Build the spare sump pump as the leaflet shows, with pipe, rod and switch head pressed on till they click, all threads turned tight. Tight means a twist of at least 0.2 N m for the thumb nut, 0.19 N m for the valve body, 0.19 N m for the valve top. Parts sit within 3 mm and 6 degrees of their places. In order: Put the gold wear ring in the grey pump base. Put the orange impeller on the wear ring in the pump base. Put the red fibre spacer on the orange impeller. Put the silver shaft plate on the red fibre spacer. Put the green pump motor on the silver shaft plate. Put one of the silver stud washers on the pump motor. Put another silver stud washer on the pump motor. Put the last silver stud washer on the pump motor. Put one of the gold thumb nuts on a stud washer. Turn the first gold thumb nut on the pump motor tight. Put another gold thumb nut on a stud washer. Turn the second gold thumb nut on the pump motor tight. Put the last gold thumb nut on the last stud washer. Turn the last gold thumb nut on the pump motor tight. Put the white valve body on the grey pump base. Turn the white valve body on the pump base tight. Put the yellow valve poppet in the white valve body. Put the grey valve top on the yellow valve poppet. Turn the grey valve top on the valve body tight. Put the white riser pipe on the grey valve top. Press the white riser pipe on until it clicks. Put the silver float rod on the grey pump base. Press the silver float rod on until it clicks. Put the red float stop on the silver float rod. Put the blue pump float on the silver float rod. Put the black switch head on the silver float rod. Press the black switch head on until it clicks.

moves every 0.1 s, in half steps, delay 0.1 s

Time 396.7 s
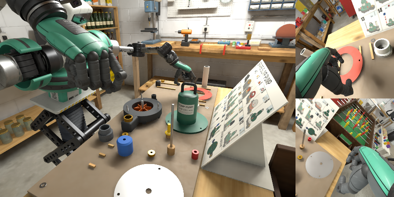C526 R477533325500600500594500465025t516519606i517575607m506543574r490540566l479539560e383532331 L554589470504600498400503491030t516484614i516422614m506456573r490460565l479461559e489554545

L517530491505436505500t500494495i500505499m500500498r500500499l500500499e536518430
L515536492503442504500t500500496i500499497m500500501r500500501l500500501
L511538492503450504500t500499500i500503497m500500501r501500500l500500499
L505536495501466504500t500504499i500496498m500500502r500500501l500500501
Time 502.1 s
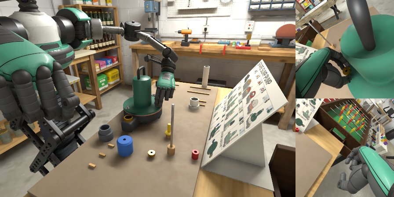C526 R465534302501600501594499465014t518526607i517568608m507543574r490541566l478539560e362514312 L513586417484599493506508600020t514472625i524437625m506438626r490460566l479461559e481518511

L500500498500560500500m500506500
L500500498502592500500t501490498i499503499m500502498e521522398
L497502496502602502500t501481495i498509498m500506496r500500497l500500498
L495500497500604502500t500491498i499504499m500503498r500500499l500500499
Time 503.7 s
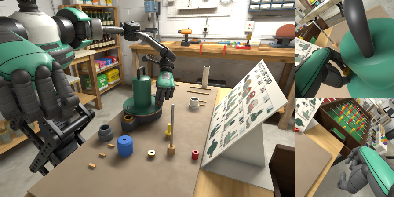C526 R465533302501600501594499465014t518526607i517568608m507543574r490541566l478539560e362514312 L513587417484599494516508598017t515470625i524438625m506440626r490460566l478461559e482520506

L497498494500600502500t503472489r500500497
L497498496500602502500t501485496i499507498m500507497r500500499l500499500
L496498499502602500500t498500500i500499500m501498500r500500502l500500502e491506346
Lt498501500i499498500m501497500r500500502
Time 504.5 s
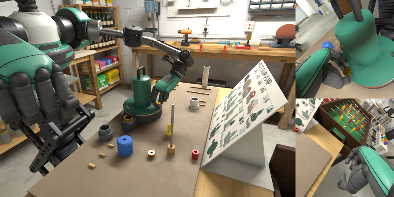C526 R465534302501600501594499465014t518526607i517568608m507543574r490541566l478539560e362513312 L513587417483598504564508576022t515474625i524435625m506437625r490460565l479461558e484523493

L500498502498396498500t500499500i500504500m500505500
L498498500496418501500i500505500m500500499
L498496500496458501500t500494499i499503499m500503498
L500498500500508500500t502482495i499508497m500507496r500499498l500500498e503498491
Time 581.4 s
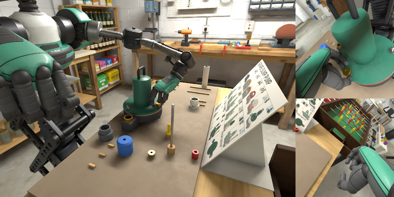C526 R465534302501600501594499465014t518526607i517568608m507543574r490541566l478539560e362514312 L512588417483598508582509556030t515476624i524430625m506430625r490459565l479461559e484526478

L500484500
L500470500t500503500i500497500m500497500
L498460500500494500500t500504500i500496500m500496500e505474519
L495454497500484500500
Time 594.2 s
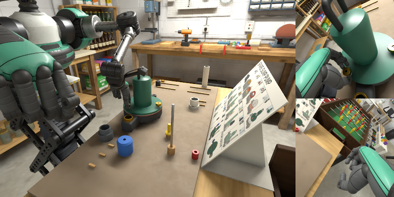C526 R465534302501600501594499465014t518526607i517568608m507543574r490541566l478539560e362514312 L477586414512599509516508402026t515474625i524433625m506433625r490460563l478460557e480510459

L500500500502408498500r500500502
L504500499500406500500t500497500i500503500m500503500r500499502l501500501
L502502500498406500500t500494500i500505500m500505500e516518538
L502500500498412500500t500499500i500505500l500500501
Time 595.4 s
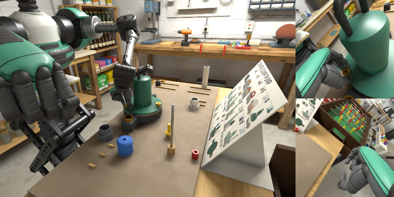C526 R466534302501600501594499465014t518526607i517568608m507543574r490541566l478539560e362513312 L478587414512598512529508405016t517471624i524439626m506439625r491460564l479461558e480509458

L498498500500522500500t499505500i501500500m500499500
L500498498500436500500t499505500i500499500m500498500l500500501
L502500498500394500500t499504500i499498500m500498500e506530511
L502500498500386500500t499494500i499504499m500504500
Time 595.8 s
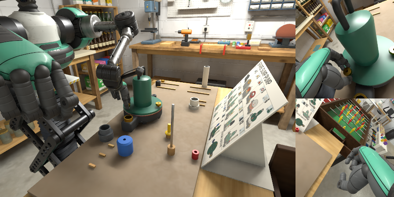C526 R465534302501600501594499465014t518526607i517568608m507543574r490541566l478539560e362513312 L477586414512598513532508406023t516476625i525438626m506438626r490460566l478461559e480512459

L502500498498386500500i499504499m500506500e516524540
L502500500498394500500t500492499m500506499
L502498502500432500500t501493498i499505498m500503498
L502500502500482500500t502482495i498510497m500508496r500500498l501500498
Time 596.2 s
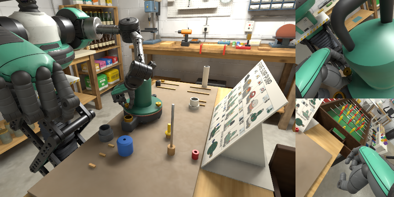C526 R465534302501600501594499465014t518526607i517568608m507543574r490541566l478539560e362513312 L477586414499598518590509457019t514474625i524440626m506440626r491460566l478461559e483516468

L498500500500544500500t504472490i498514495m499513493r500500497e492490475
L496498501500592500500t505470489i497515494m499515492l501499497
L496498503500612500500t504470489r500500497e483474454
L498498502500618500500t502478493i497511496m500511495
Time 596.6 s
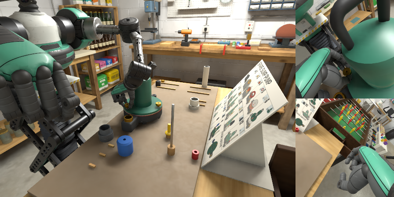C526 R465534302501600501594499465014t518526607i517568608m507543574r490541566l478539560e362513312 L477587414506598516566509426015t516472624i524441626m506441625r491460563l479460557e481513461

L498498502502618500500t500493498i500504499m500504499r500500501l500501501e491468481
L498498502502602500500t499501500i501500500m500499500l500501501
L500498500502522500500t499501500i501499500m500499500e497488494
L502498498500436500500t499502500i500499500m500498500
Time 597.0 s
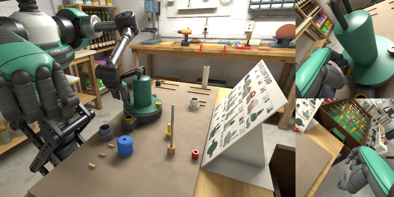C526 R465534302501600501594499465014t518526607i517568608m507543574r490541566l478539560e362513312 L477586414516598508499509400019t516474625i525440626m506440626r491460564l479461557e480508458

L501500496500394500500t499502500i500498500m500498500
L502502498500386500500t499495500i499502499m500502499r499500502l500500503e510532525
L502500500498386500500t500493500m500501499
L502498500498394500500t500493500e518514554
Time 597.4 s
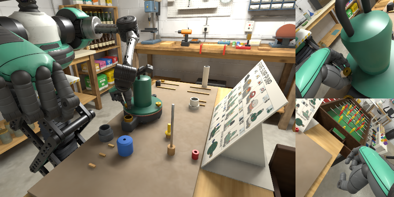C526 R465534302501600501594499465014t518526607i517568608m507543574r490541566l478539560e362513312 L478586414505598517569509428020t515473625i524439626m506438626r490460565l479461558e482515463

L500500502500432500500t502493498i499504499m500504499
L500500502500480500500t503482494i498509497m500509496r500499498l500500498
L498500500498542500500t504473489i497514495m499513494r500500497l501500497
L496500501500592500500t505471489i497514495m499513494e484488450
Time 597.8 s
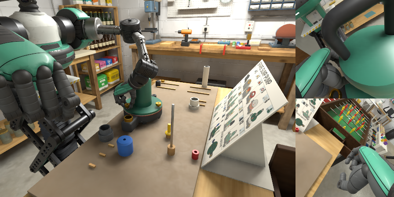C526 R465534302501600501594499465014t518526607i517568608m507543574r490541566l478539560e362513312 L478586414499598517590509457016t514471624i524440625m506440625r490460565l479461559e482516466

L496498503502614500500t503475491i498513495m500511495r500500497l501499497
L496498503500618500500t502480494i498510497m500508497l500500498e487468466
L497498505500618500500t500493498i499504499m500503499r500499500l500500501
L499498504502602500500t499501500i499500500m499499500r500500502
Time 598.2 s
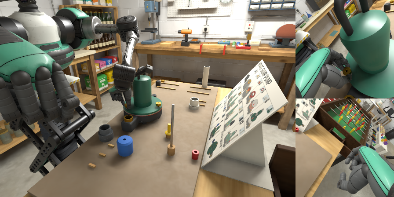C526 R465534302501600501594499465014t518526607i517568608m507543574r490541566l478539560e362514312 L477587414512599512529508405015t516471624i524440626m506440625r490460562l479460555e480510459

L500498500502522500500t499501500i500499500m500498500e497490496
L500500498500436500500t499501500i500498500m500498500
L502500498500394500500t499501500i500498500m500497500e506532511
L502500498500386500500t500498500i499502500m501502501r500500503l500500502
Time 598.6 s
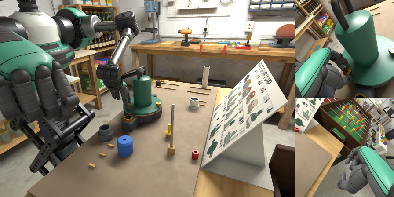C526 R465534302501600501594499465014t518526607i517568608m507543574r490541566l478539560e362514312 L477587414512598513532509406020t515473625i524437626m505439625r490460564l479461557e480512459

L504500499500386500500m501504501e514522540
L504500501498394500500r500500502
L502498502498432500500t500496499i500503499m500501499
L500498502500480500500t501486497i499508498m500505497r500500498l501500499
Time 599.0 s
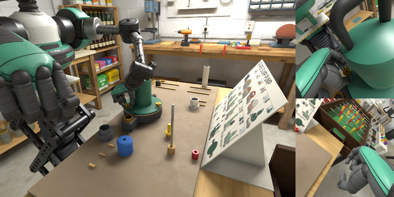C526 R465534302501600501594499465014t518526607i517568608m507543574r490541566l478539560e362513312 L478586414499598518590509457019t514473625i523438626m506440626r490460566l478461559e483517468

L498500500500542498500t503475492i498512495m499510494r500500497l501500497e492490475
L496500501500592500500t504473491i498512496m499511495
L496498503500612500500t504474491i498512495r500500497l501500497e485478452
L496498503500616500500t503473490i498514495m500511495r500500497
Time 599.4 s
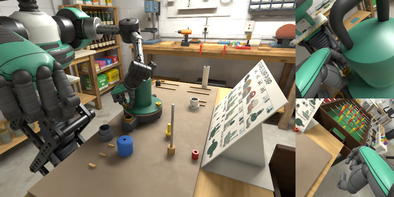C526 R465534302501600501594499465014t518526607i517568608m507543574r490541566l478539560e362513312 L478587414506598516566509425015t516471624i524439626m505441625r490460563l479461557e481514461

L499498504502618500500t502472489i497515494l500500498e491464479
L499498504502610500500t501472489r500500497l500500498
L498498502502568500500l500500498
hold
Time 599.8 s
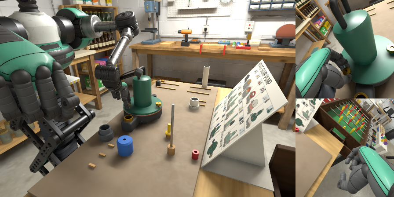C526 R465533302501600501594499465014t518526607i517568608m507543574r490541566l478539560e362513312 L478587414516598507491509401015t517470624i523439626m506442625r490460560l479461554e480508459

L500498500500502500500t499472489i498516494r500499497l500499498
hold
Lt499479493i498512496m500508496r500500499
Lt500493498i499504499m500503499r500501501l500501501
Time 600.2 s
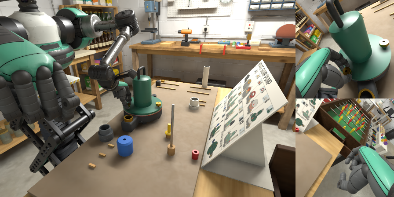C526 R465534302501600501594499465014t518526607i517568608m507543574r490541566l478539560e362513312 L478587414517598507488509401015t516470624i524439626m506441625r490459557l479460552e480508459

Lt501501500i499499500m500500499
Lt501501500i499499500m500499500r500500501
Lt501501500i499498500m500498500r500500501
Lt500502500i500498500m500498500
Lt500504500i500495500m500494500r500500502l501500501
Lt499503500i500496499m500493500l501500502
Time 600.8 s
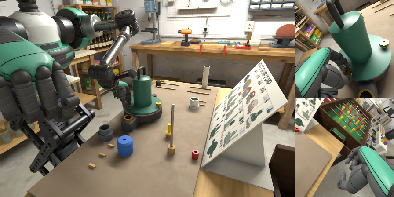C526 R465534302501600501594499465014t518526607i517568608m507543574r490541566l478539560e362513312 L478587414517598507488509401021t517473625i523436626m506438625r490460559l478461553e480508459

Lt498500500m500495500r500500502l500499504
Lr500500502l500500504
L500500500500494500500i501500500m501500500r500500502
L500498500500454500500r500500502l500501502e500512498
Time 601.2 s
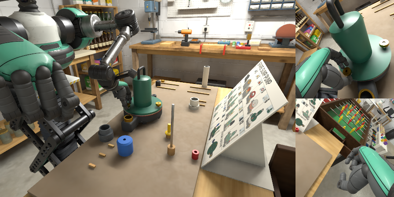C526 R465534302501600501594499465014t518526607i517568608m507543574r490541566l478539560e362513312 L478587414517598507488509401027t515475625i523432625m506432625r491460562l479461557e480508459

L500498498498410500500r500500502l500500502
L502500498498390500500r500500502e506532511
L502500500500386500500t500497500i500502500m500502500r499499503
L502500500500386500500t500494500i500505500m500504500e514524540
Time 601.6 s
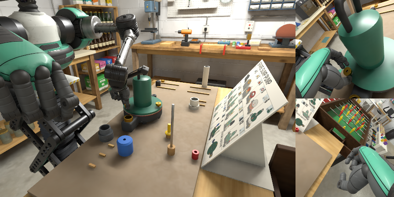C526 R465534302501600501594499465014t518526607i517568608m507543574r490541566l478539560e362513312 L477586414509598515551508415027t515474625i524432625m507433625r491460564l478461559e481514461

L502500500498392500500m500504500
L502498502498430500500t500500499i500505500m500504500
L501500504500480502500t502500499i500505500m500504500
L498500502500544500500i500505500m500504500e492490473
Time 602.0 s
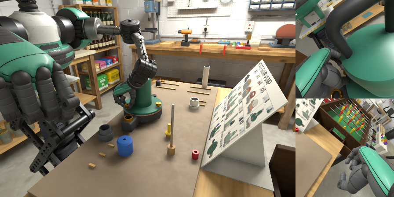C526 R465534302501600501594499465014t518526607i517568608m507543574r490541566l478539560e362513312 L478586414498598517592509461020t513473625i524438625m507437625r490460566l478461560e483517468

L496500501500592500500i500505500m500504500
L496500501500614500500t501494499i499503499m500501499e485478452
L498500502500618498500t500491498i499504498m500502498r500500499l500500499
L501498504500616498500t499497500i499501500m500499500e490460477
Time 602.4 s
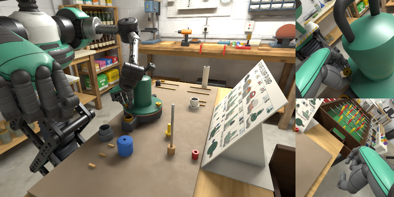C526 R465534302501600501594499465014t518526607i517568608m507543574r490541566l478539560e362514312 L477587414509599514548508413018t516473624i524440626m506440625r490460566l478461560e481513460

L500498502502600500500t499502500i500499500m500499501r500500501l500500501
L500498500502520500500t500503500i500499500m500498501r500500501l500500501
L500500498500434500500t500504500i500498499m500498500
L502502498500394500500t500504500i500498500m500497500e506532511
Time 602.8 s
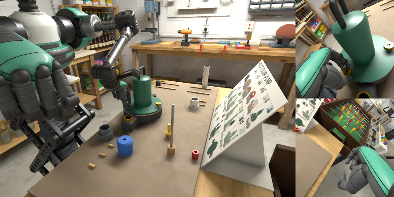C526 R465533302501600501594499465014t518526607i517568608m507543574r490541566l478539560e362513312 L477586414515598510512508401021t515474624i524438626m506438625r490460566l478461560e480511459

L504500499500386500500t500496500i499502499m500503500l501500500
L504498499498384500500t500494500i499501500m500505500e516522538
L502500500498392500500
L500498500500430500500t500499500m500501499
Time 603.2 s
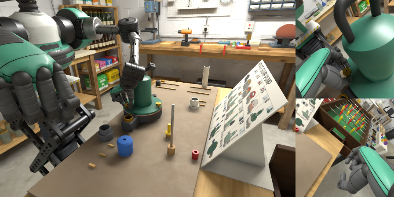C526 R465534302501600501594499465014t518526607i517568608m507543574r490541566l478539560e362513312 L478586414502598517582508443019t514473624i524437626m507439626r490460566l479461560e483516466

L500500502500480500500t502489497i499506498m499505497r500500498l500500499
L498500502500542500500t504478493i499511496m499509495r500500497l500500497e493490479
L496500501500592500500t505475492i499511496m499511495
L496498503500612500500t504474491i498511496r500500497l501500497e485478454
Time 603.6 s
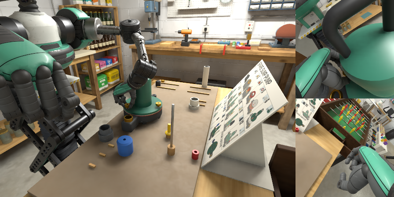C526 R465534302501600501593499465014t518526607i517568608m507543574r490541566l478539560e362513312 L478587414502598517580508441016t514471624i524439625m506441624r490460564l479461558e482515463

L497498505500616500500t502481494i498509497m500508497
L499498504502616500500t499494498i499503499m500502499r500500501l500500501e491466479
L499498504502600500500t499501500i501500500m500499500
L500498500500520500500t499502500i500499500m500498500
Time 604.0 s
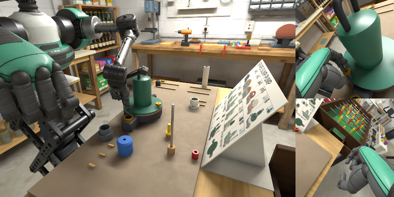C526 R465533302501600501594499465014t518526607i517568608m507543574r490541566l478539560e362513312 L478587414515598510508508401017t516472624i523438625m506441625r490460563l479461557e480509459

L500500498500434500500t499502500i500498500m500497500e500518500
L502500498500392500500t499502500i500498500m500497500
L504500497500384500500t501498500i500502500m501502501r500500502l501500502
L502500500498384502500t501499500i500504500e516526540
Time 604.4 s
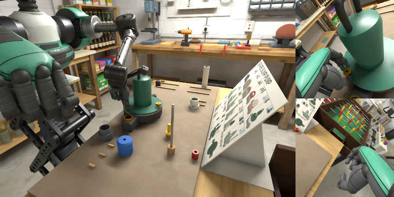C526 R465534302501600501594499465014t518526607i517568608m507543574r490541566l478539560e362513312 L477586414509598515551508414022t514475624i524436625m506438625r490460564l478461558e481515461

L502500500498392500500m500504500
L502498500500428500500t501498500i499500500m500501499
L500498500500478502500t502486497i499503499m499505497r500500499l500500499
L498500500500540500500t502477493i499508497m499510495r500500497l500500497e492488477
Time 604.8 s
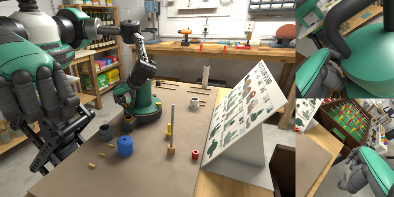C526 R465533302501600501594499465014t518526607i517568608m507543574r490541566l478539560e362513312 L478586414498598518591509460020t515474624i523439625m506439626r490460566l479461560e483517468

L496500501500590500500t501482495i499507497m500509496
L494498501500614500500t500482494i499507497m500509496r500500497l501500497e485478452
L494498501500618500500t500486496i499506498m500508497
L496498503502618500500t499495499i500502500m499503499r500500501l500500501e491466479
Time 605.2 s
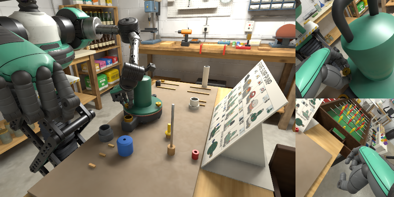C526 R465534302501600501594499465014t518526607i517568608m507543574r490541566l478539560e362514312 L478587414510599514548508413016t517471624i523440625m506440625r490460563l479460556e481513460

L496498503502602500500t499501500i500500501m499500500
L498498500502522500500t499501500i500499500m500499500
L498498498500434500500t499502500i500498500m500498500e500518498
L500500498500394500500t499502500m500497500
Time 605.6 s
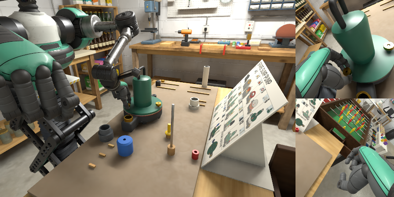C526 R465533302501600501594499465014t518526607i517568608m507543574r490541566l478539560e362513312 L477587414515598510512508401020t517473624i524438625m506439625r490460564l478461558e480511459

L504500497500386500500t499499500i500501500m501503500r500500502l500500502
L504500499498386500500i500501500m501505500e516526542
L502500502498394500500t499499500
L502500502498432500500t500495499i499502499m500503498
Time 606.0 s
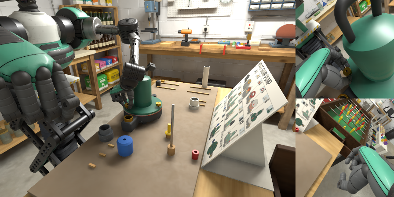C526 R465534302501600501594499465014t518526607i517568608m507543574r490541566l478539560e362514312 L478587414502598518582508444020t515474624i524438625m507439626r490460566l478461559e483517467

L502498500498480500500t501483496i499507498m499507496r500500498l501500498
L498500500500542500500t503474492i498512496m499512494r500500497e492488473
L496500501500592500500m499513494l501500497
L496498501500614500500t502475492m499513494r500500497e485478452
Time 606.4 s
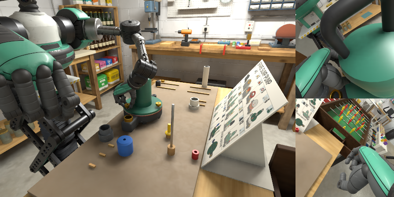C526 R466533302501600501594499465014t518526607i517568608m507543574r490541566l478539560e362513312 L478587414502598517581508442016t516471624i523441625m506440625r490460564l479461558e482516464

L496498503502618500500t501474490i498511496m499514493r500500497l501500498
L496498503502618500500l501500498e490464477
L498498502502610500500t499474490r500500497l500500498
L498498502502570500500i498512495l500500498
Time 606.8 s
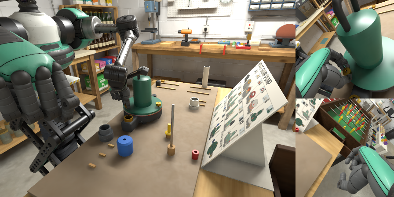C526 R465534302501600501594499465014t518526607i517568608m507543574r490541566l478539560e362514312 L478587414515598510509508401015t518470624i523440625m506440625r490460561l479460555e480509459

L498498500500526500500
L498498500500506500500r500499498l500499498
hold
Lt498481493i499509497m500510495
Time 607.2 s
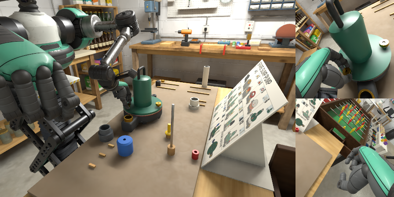C526 R466534302501600501594499465014t518526607i517568608m507543574r490541566l478539560e362514312 L478587414517598506487509401015t518470624i523440625m506440625r490460558l479460553e480508459

Lt499493498i500503499m500504498r500501501l500501500
Lt500501500i500499500m500499500l500501501
Lt500501500i499499500m500499500
Lt500501500i499498500m500498500
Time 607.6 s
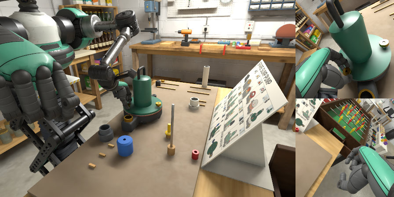C526 R465534302501600501594499465014t518526607i517568608m507543574r490541566l478539560e362514312 L478587414517598507487509401019t519472624i524438625m506438626r490461559l478460553e480508459

Lt500502500i500498500m500498500
Lt500503500i500497500m500497500
Li500497500
Lt499501500i500498500m500497500r500500501l501500501
Lt498499500r500500504l500500503
L500500500500492500500t497499500i500499500m500498500r500500503
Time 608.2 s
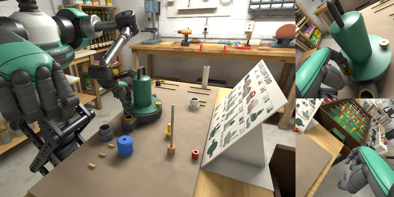C526 R465534302501600501594499465014t518526607i517568608m507543574r490541566l478539560e362514312 L477587414517598507487509401026t518475624i523434625m506434625r490461560l479461554e480508459

L500498500500452500500l500500503e500514498
L500498498498410500500i500499500r500500502l500500503
L502500498498390500500l500500502e506532511
L504502499500386500500t499497500i500502500m500503500r500499504l501500502
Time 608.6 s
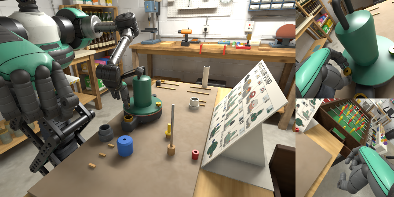C526 R465534302501600501594499465014t518526607i517568608m507543574r490541566l478539560e362513312 L477586414512598513532508406026t516474624i523433625m506433626r490461563l478461558e480513460

L504500499500386500500t499500500i500504500m500505500e514522538
L502500500498392500500m500505500
L500498500498430500500i500504500m500506500
L500498502498480502500t501500500i500504500m500506500
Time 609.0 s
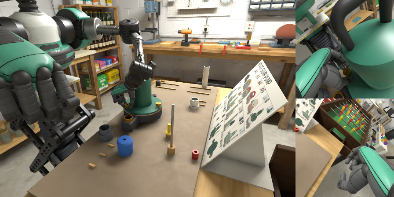C526 R465534302501600501594499465014t518526607i517568608m507543574r490541566l478539560e362514312 L478587414499598518590508457022t514474624i523437625m506438626r491460566l479461559e483517468

L498500500500544500500i500504500m500506500e492492473
L496500501500592500500t501499500i500504500m500501499
L498498500500612500500t500498500i500501500m500502499e485478452
L500500502500616498500t500493499i499502499m500503498r500500499
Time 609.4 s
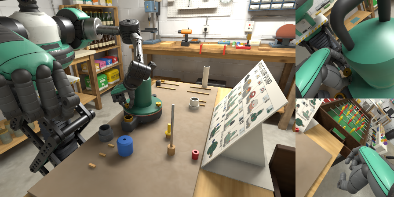C526 R465534302501600501594499465014t518526607i517568608m507543574r490541566l478539560e362514312 L477586414505599516566509425019t515475625i524439626m506442625r491460566l479461559e481515461

L501500504502616498500t500494499i499501499m500500499e491464479
L501498504502600500500t500498500i500497500m500495500
L502498500500520500500t500501500i500495500m500491500
L502500498500434500500i500495500m500492500e500518502
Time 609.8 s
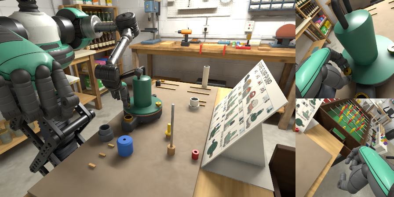C526 R465533302501600501594499465014t518526607i517568608m507543574r490541566l478539560e362513312 L477586414516598508498508400021t515473625i524437626m506439625r491460566l479461559e480510459

L502502498500394500500
L502500498500386500500t500495500i500505500m500503500
L502500500500384500500t500493500r500500501e514524542
L502500502498392500500t500498500i500507500m500505500
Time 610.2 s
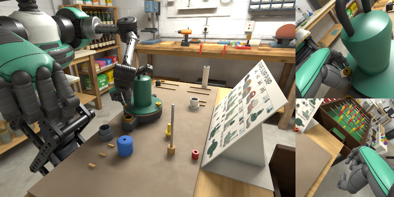C526 R465534302501600501594499465014t518526607i517568608m507543574r490541566l478539560e362513312 L477587414506598517568508427023t515473625i524435626m506435625r491460566l479461559e482516463

L500498502498430500500i500507499m500505500
L500498502500480502500i500501499m500505500
L498500500500542500500i500500499m500505500e492490475
L496500501500590500500t501496499i499503499m501500500
